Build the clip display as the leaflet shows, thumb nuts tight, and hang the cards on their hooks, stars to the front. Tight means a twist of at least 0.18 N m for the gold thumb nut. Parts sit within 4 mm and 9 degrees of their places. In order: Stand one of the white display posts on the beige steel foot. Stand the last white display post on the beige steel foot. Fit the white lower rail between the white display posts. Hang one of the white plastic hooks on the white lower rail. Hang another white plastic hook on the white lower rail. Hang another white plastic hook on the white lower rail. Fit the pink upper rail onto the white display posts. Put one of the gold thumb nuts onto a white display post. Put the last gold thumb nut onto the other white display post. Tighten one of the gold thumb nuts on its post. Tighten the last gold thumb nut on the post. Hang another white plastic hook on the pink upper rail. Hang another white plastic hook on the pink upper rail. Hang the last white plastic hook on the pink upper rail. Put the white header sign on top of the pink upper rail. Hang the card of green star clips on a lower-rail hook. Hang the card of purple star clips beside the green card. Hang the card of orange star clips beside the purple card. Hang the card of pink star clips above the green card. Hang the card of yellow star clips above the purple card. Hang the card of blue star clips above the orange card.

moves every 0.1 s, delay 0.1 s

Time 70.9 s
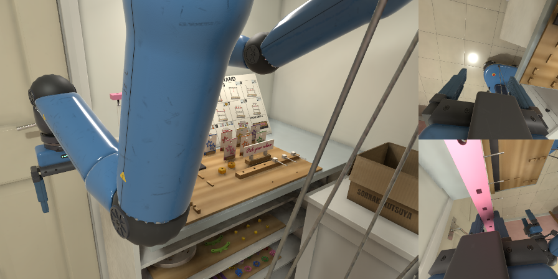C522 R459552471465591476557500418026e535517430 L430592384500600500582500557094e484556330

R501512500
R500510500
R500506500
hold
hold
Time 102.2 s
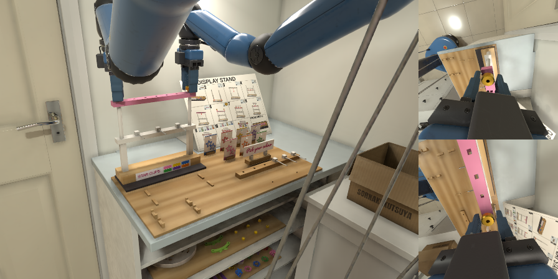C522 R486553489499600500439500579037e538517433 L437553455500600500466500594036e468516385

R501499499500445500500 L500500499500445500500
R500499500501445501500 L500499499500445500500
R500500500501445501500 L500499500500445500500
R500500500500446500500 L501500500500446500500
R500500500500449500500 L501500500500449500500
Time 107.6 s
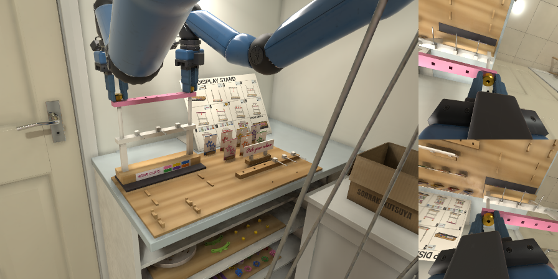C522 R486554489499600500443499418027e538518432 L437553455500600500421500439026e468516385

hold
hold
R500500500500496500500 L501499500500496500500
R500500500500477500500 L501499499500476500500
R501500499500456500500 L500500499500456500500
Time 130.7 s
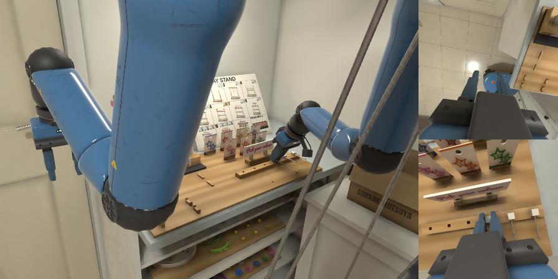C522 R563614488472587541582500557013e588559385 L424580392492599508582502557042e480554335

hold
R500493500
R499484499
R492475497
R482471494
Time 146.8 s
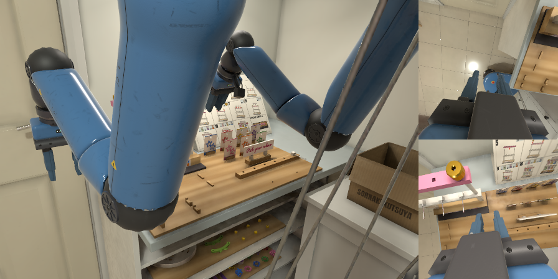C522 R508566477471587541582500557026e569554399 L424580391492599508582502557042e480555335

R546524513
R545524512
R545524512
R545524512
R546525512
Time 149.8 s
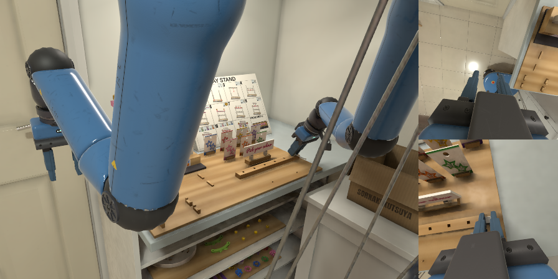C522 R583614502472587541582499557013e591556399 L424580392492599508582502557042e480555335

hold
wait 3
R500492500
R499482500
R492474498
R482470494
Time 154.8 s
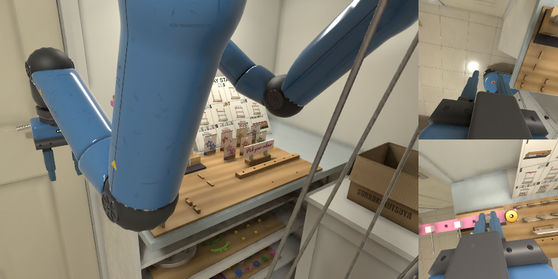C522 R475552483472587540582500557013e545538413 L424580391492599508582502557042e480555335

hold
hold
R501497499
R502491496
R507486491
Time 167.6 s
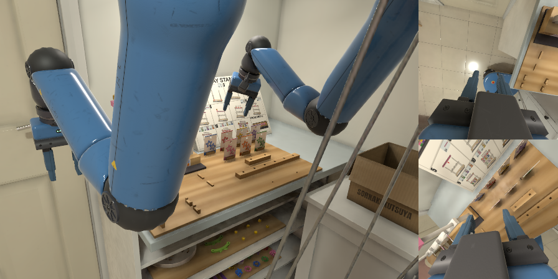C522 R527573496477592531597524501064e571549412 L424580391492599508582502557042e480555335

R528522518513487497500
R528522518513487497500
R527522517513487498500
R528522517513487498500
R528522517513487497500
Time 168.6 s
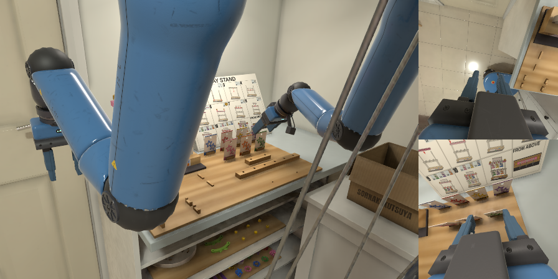C522 R555597516462574556584503554064e585555404 L424580392492599508582502557042e480555335

R506505504503497499500
hold
hold
hold
hold
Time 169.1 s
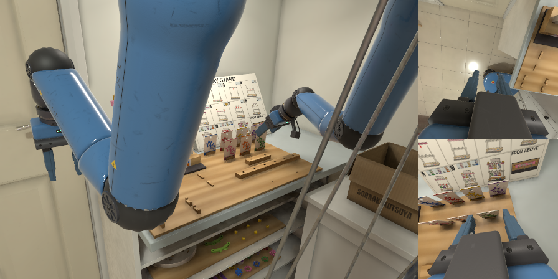C522 R557599518461572557582500557064e587554404 L424580392492599508582502557042e480555335

R499505502
R497510505500500501500
R495515508
R494517509500500500460
R495514507500500500460
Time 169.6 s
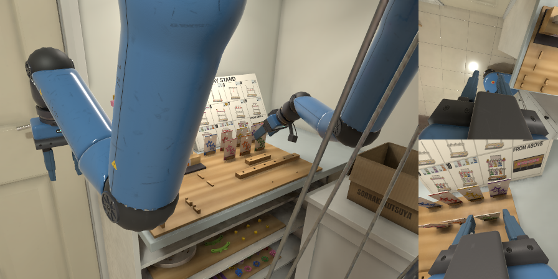C522 R556604520460572557582500557064e586554407 L424580392492599508582502557042e480555335

R497508504501500500460
R499503502
R500501500500500500460
R501500500500500500490
R500500500500500500490
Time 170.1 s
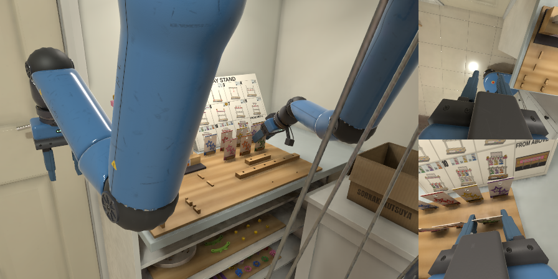C522 R555607522460572557582500557056e586552410 L424580391492599508582502557042e480555335

R500500500500500500490
hold
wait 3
R500493500
R500484499
R502475494
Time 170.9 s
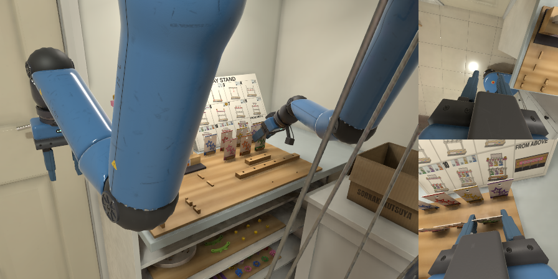C522 R555605522460572557582500557056e586553409 L424580392492599508582502557042e480555335

R503469487
R505465477
R503466467
R489475463499500500500
R474484465
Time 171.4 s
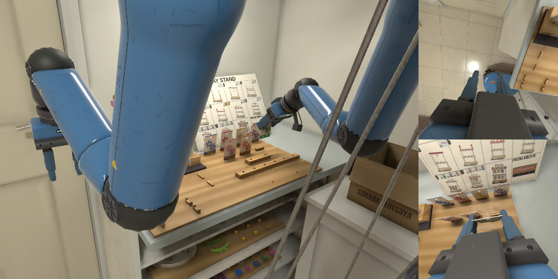C522 R556588510461572557582500557056e587556399 L424580392492599508582502557042e480555335

R462492468
R457498472
R455500473
R456500473
R457500472499499500500
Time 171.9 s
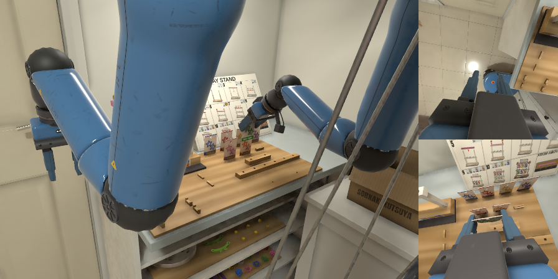C522 R535586493461572557582500557056e585558387 L424580392492599508582502557042e480555335

R457500473
R456500473
R456500473500500500500
R456500472
R456500473499500500500
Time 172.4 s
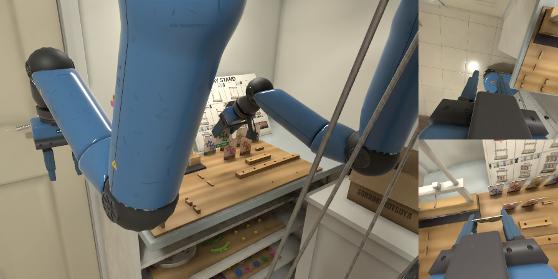C522 R511586477461573557582500557056e583559383 L424580392492599508582502557042e480555335

R456500473
R456500473
R456500473
R456499473
R457499472499499499500
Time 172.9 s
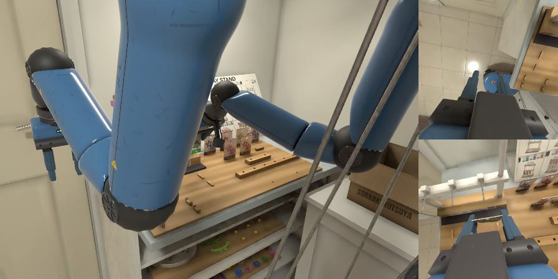C522 R487586462462573556582500557056e576558385 L424580392492599508582502557042e480555335

R457500473
R456500476
R457500481
R463500489
R470501497
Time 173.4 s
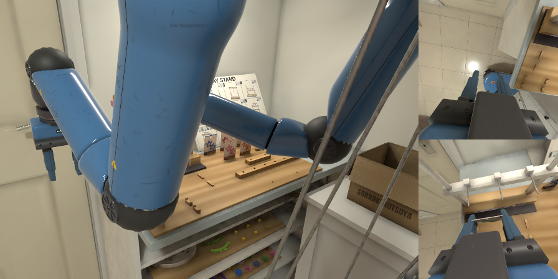C522 R464586448462574556582499557056e562554387 L424580391492599508582502557042e480555335

R479500501
R488499502
R495500501
hold
R501499500
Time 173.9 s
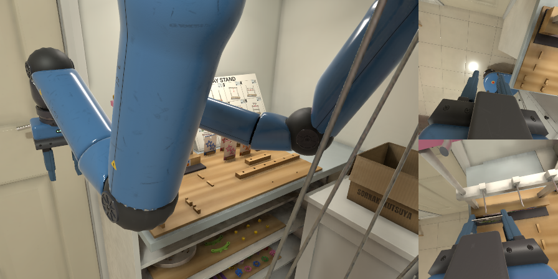C522 R456587449462574555582500557056e553551389 L424580392492599508582502557042e480555335

hold
R500500501
R497500503499500500500
R495500506
R494500509499500499500
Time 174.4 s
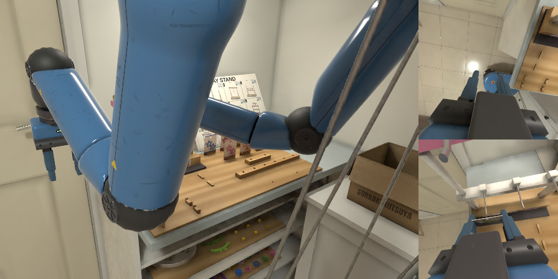C522 R455586449462574555582500557056e552550389 L424580392492599508582502557042e480555335

R493501511
R491500513
R491501513
R495502508
R499504502
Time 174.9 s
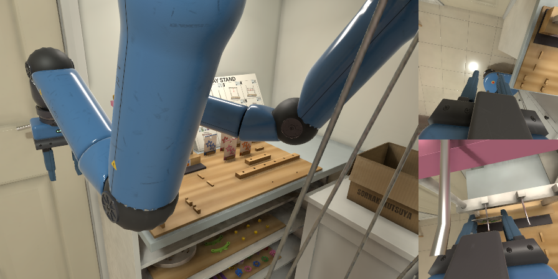C522 R450587456463575554582500557056e547547393 L424580392492599508582502557042e480555335

hold
hold
R500500499
hold
hold
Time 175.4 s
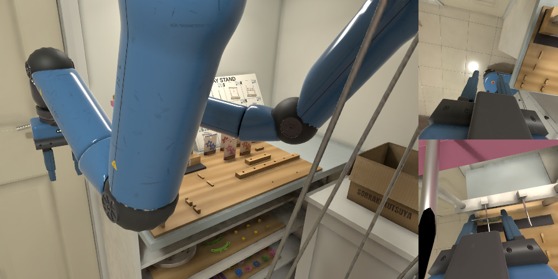C522 R450588456462575554582500557056e546547393 L424580391492599508582502557042e480555335

hold
R500500500500500500510
R500500500500500500509
hold
hold
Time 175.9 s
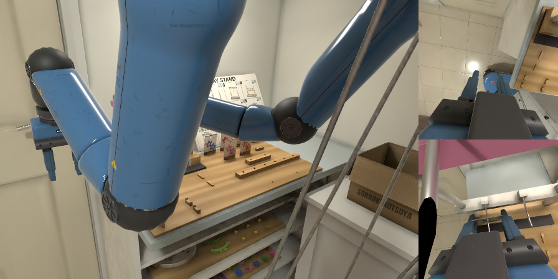C522 R450588456462575554582500557056e546547393 L424580392492599508582502557042e480555335

hold
hold
R502499498
R506498492
R512497485
R520497480
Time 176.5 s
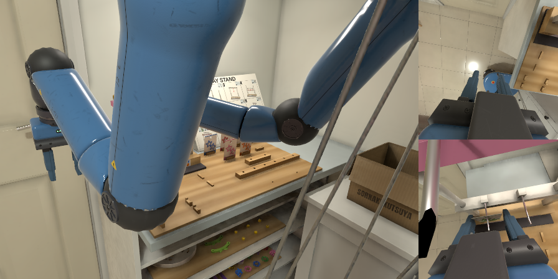C522 R451588454462575554582500557065e548548392 L424580392492599508582502557042e480555335

R529498486
R537501503
R542503520
R542504530501500501500
R540505533
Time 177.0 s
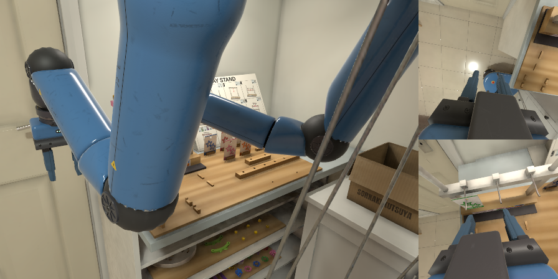C522 R468588453462575554582500557065e562554388 L424580391492599509582502557042e480555335

R540505533
R540504532
R540504532
R539504534501501500500
R538504534
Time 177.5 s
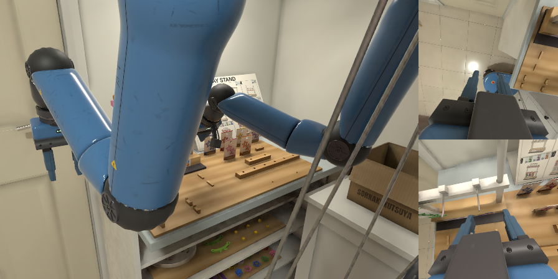C522 R490590472461574554582500558065e573557389 L424580392492599508582502557042e480555335

R538505535
R538505536
R537504536501500500500
R536504536
R537504536
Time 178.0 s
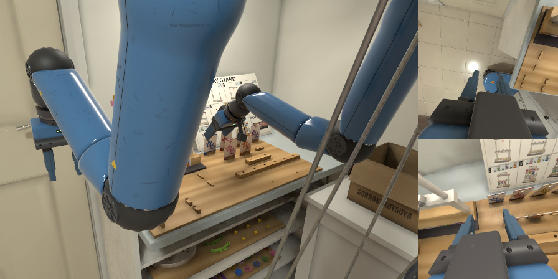C522 R510593492461574555582500557065e577557393 L424580392492599508582502557042e480555335

R537503536
R537504536501501501500
R537504537
R537504536
R537504536
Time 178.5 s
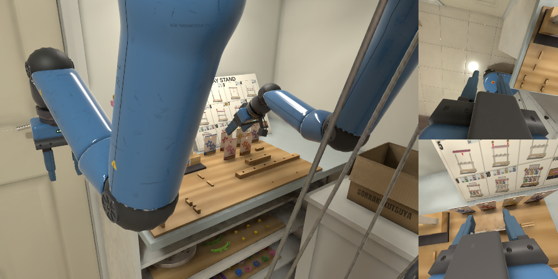C522 R530595513461573556582500557065e579554404 L424580392492599508582502557042e480555335

R536504535
R535503534
R532503531501500500500
R527503525
R520502518
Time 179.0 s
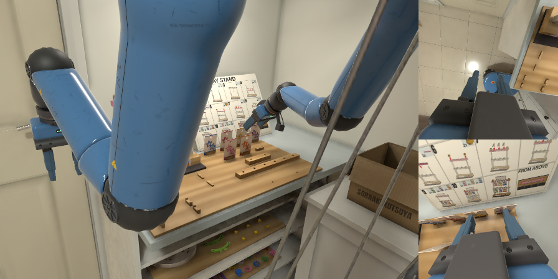C522 R548598532460572557582500557065e583547420 L424580392492599508582502557042e480555335

R513500512
R506500506
R503500502
hold
hold
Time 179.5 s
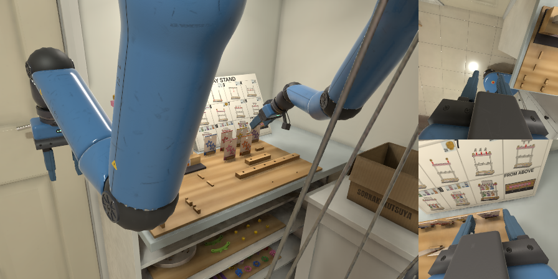C522 R555598539460572557582500557065e585543426 L424580392492599508582502557042e480555335

R498505503
R496511505
R495515507501500501500
R495517509501500501460
R496515507501500500460
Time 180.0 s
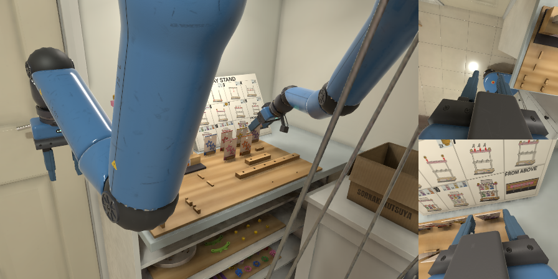C522 R553603541460572557582500557065e584541430 L424580392492599508582502557042e480555335

R497509504501500500460
hold
R500501499500500500490
R500501499500500500490
R500501500499500499490
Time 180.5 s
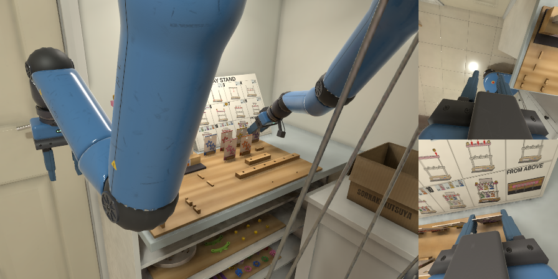C522 R552607543460571558582500557056e583538434 L424580391492599508582502557042e480555335

hold
R500501499500500500500
hold
hold
hold
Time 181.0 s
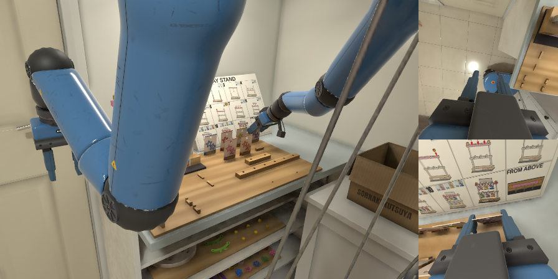C522 R552607543460571558582500557055e583538434 L424580391492599508582502557042e480555335

R500494500
R500486499
R501475494
R500468485
R495468473
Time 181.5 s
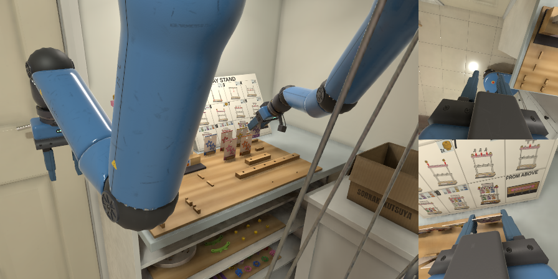C522 R552599541460571558582500557055e583541430 L424580392492599508582502557042e480555335

R487471465500500500500
R477476463
R468480464499500500500
R464482465
R464482465
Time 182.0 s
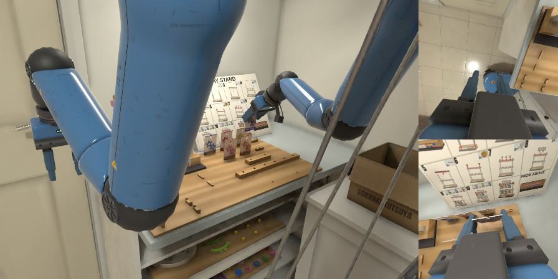C522 R542586522461572558583500556055e582551412 L424580391492599508582502557042e480555335

R464482465
R464482465499499500500
R464483464
R463486464
R463491464500500500500
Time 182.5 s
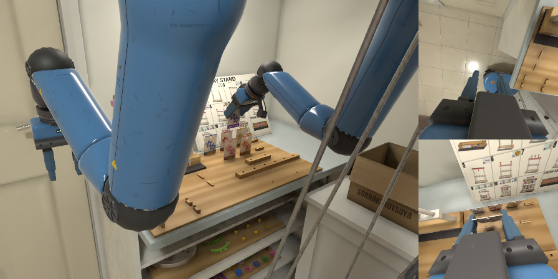C522 R523576502461572557582500557055e578555400 L424580392492599508582502557042e480555335

R463497463
R463503463
R463508463499499500500
R464510464
R464512464
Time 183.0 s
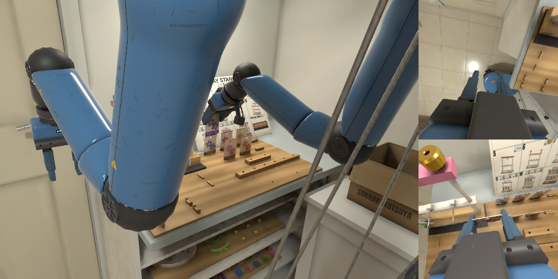C522 R503577481461573556582500557055e576557391 L424580392492599508582502557042e480555335

R463513464500500500500
R464513464
R463512467499500500500
R463511472
R465507483
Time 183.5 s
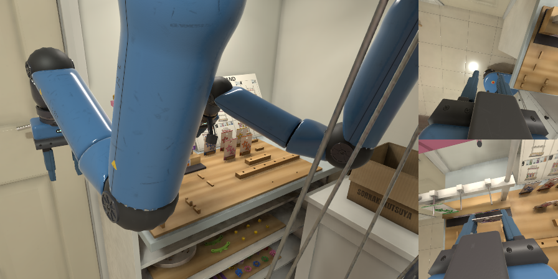C522 R483584462462573556583500556055e573557386 L424580391492599508582502557042e480555335

R470505493
R479502500499499499500
R488501502
R494500501
hold
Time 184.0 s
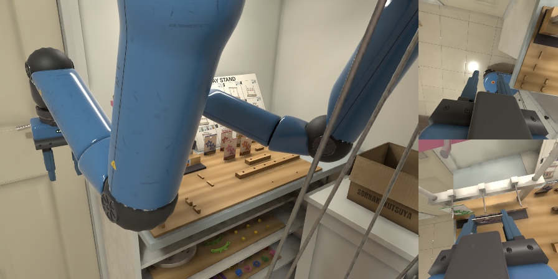C522 R471586459462574555582500557055e563554389 L424580392492599508582502557042e480555335

hold
R501499500
hold
hold
R498500503500500501500
R495500506
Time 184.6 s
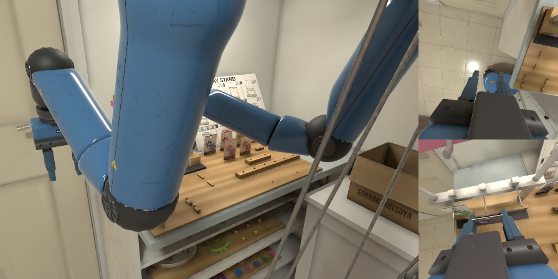C522 R471586459462574555582500557055e563554389 L424580392492599508582502557042e480555335

R493500509
R492501511
R491501513
R491501513
R495502508
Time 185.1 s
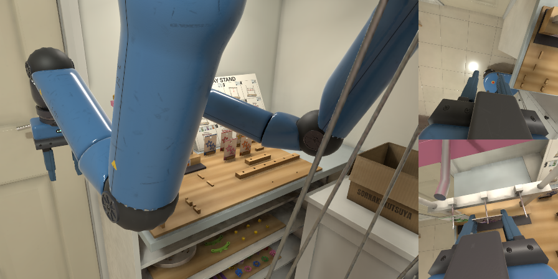C522 R467586464461574555582500557055e559552392 L424580392492599508582502557042e480555335

R499504502
hold
hold
hold
R500500500
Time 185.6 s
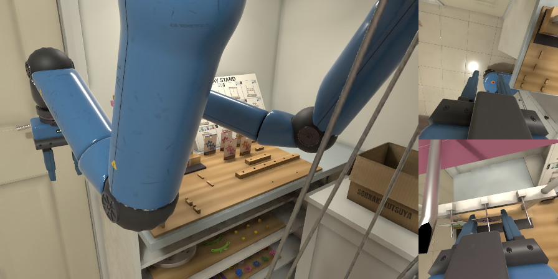C522 R465588466461574555582500557055e557552394 L424580392492599508582502557042e480555335

hold
R500500500500500500510
R500500500500500500509
hold
hold
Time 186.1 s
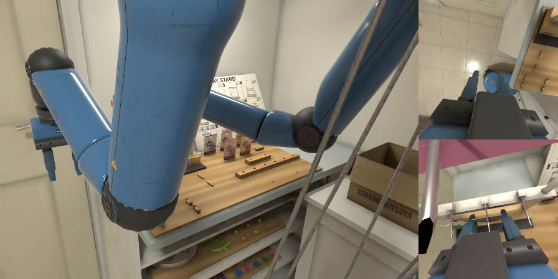C522 R465588466461574555582500557055e557552394 L424580392492599508582502557042e480555335

hold
hold
R502499498
R505498493
R510498486
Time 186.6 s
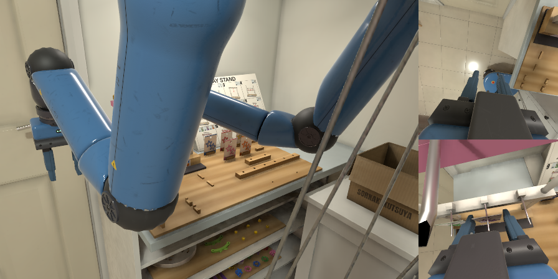C522 R466588465461574555582500557064e558552394 L424580392492599508582502557042e480555335

R518497480
R527498483
R536501499
R542505515
R543507525
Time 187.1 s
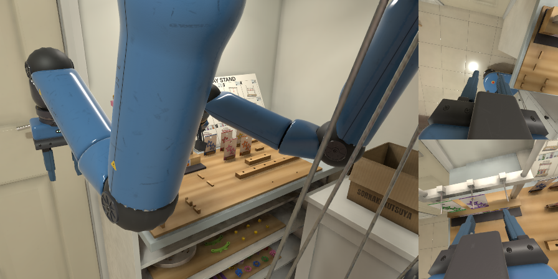C522 R480587461461574555582501557064e569556387 L424580391492599509582502557042e480555335

R541507529501500500500
R540507530
R541507528
R541507528
R541507529
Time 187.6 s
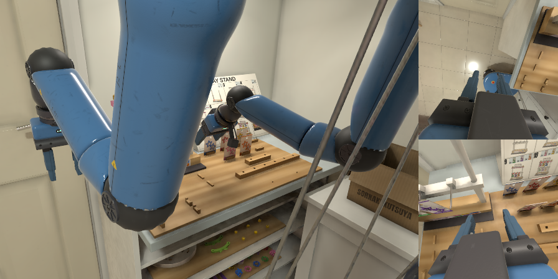C522 R502591477461573556582500557064e579558386 L424580392492599508582502557042e480555335

R540507529501501501500
R540507529
R541507529
R540506529
R538506528
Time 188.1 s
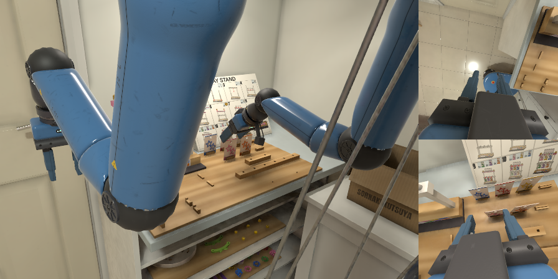C522 R524596494460572556582501557064e582558388 L424580392492599508582502557042e480555335

R535506525
R529505521
R522504515
R515502510501500500500
R508500505
